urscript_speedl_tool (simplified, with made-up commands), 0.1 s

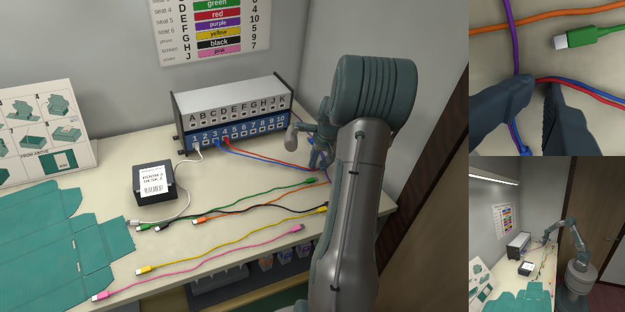R 254 709 743, -3 98 19, -98 -6 16, 16. Base. Camera 724, -1 67 75, 100 2 0

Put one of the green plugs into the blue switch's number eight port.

speedl(in_tool([0.005, -0.006, 0.000, 0.00, 0.00, 0.00]), a=5)
rq_move(210)
set_base([0.000, 0.000, 0.00])
